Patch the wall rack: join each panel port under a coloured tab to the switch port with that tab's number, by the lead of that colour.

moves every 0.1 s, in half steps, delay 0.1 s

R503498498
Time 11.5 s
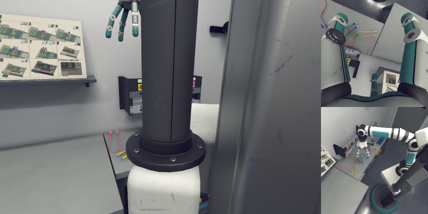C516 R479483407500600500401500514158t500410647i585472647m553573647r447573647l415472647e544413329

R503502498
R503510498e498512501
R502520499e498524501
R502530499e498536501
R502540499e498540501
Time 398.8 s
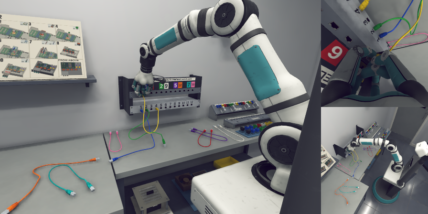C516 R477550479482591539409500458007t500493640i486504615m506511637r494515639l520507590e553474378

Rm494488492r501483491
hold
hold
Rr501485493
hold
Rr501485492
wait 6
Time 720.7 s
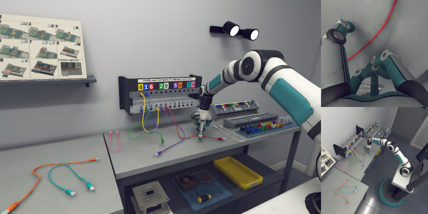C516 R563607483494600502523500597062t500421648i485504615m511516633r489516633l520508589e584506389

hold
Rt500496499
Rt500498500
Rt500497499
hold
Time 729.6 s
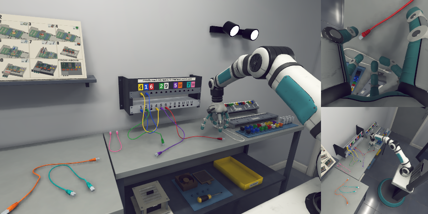C516 R589596484513599498513500599052t500435646i590470644m511515632r489515633l467489650e590504388

Ri480507506l518506492
Ri480507504l517506491
Ri479507503l517506490
Ri479506501l516505489
Ri479506500l515505488
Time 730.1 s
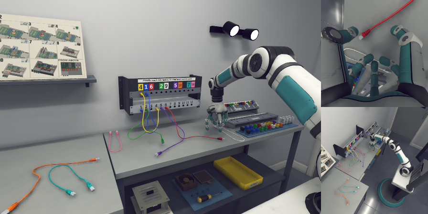C516 R589596484513599498513500599052t500435646i560481652m511515632r489515633l493498638e590504388

Ri480506498l514504487
Ri480507497l513504486
Ri481507495l512504485
Ri481506494l511504485
Ri482506493l509503484
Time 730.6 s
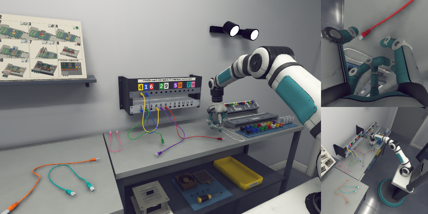C516 R589596484513599498513500599053t500435646i530490648m511516633r489515633l513504618e590504388

Ri482506491l506502487
Ri483506490l503501489
Ri484505489l501500491
Ri485505488l500500492
Ri486504487l500500493
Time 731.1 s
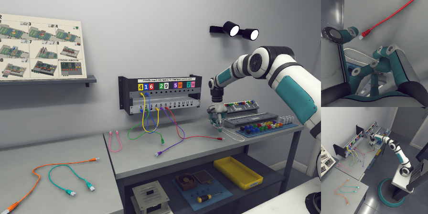C516 R589596484513599498513500599052t500435646i504499635m511516633r489515633l520506600e590504388

Ri487504486l500500495
Ri488504486
Ri489504485
Ri490503486
hold
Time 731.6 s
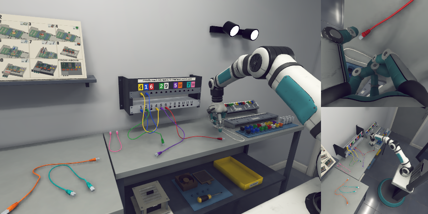C516 R589596484513599498513500599053t500435646i488504617m511516633r489516633l521507592e590504388

Rt500520500i524492525m513518512r487518512l476492541
Rt500516500i584473536m514520512r486520512l418473562
Rt500509500i618463514m514519509r486519509l369457535
Rt500495500m513517505r487518505
Rt500490500i554483480m511515503r489515503
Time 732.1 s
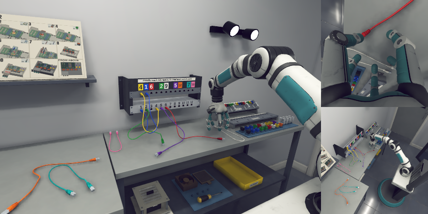C516 R589596484513599498513500599074t500449647i573476652m525535644r475535644l431477653e590504388

Rt500489500i519493488m510514502r490514502
Rt500489500i512496490m508512500r492511500l492498493
Rt500489500m507510500r492510500l496499496
Rt500489500m507510500r492510500
Rt500489500m507510500r493510500
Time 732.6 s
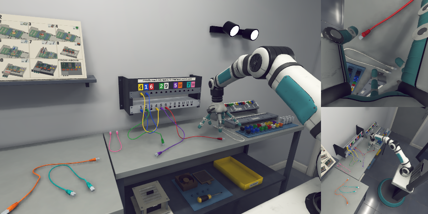C516 R589596484513599498513500599117t500433647i611464631m539554647r461554647l389464630e590504388

Rt500490500m507510500r493510500
Rt500489500m507509500r493509500
Rt500490500m505507500r494507500
R500500490t500500501m499498499r501498499
R500510457500496500500t500518500m495493500r505493500
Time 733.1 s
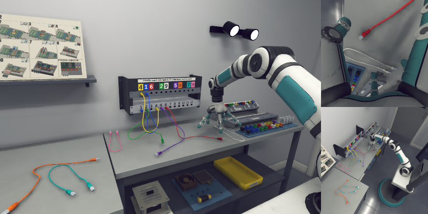C516 R589596484513599498513500599151t500416647i612464629m549567647r450568647l388464629e590504388

R500516432500492500500t500517499m494491499r506492499
R500510447t500510499m494492500r506493500
Rm494492500r506492500
Rt500501500m494491500r507491500
Rt500503500m493491500r507491500
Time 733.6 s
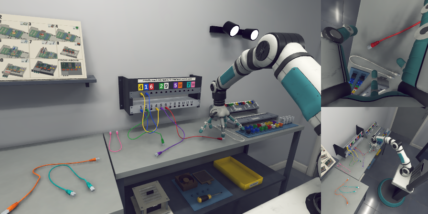C516 R588599474513599499509500600120t500432647i612464629m540555647r460555647l388464629e590495382

Rt500506500m493490500r507491500
Rt500508500m493490500r507491500
Rt500508500m493490500r507490500
Rt500508500m493490500r507490500
Rt500507500m493490496r507490497
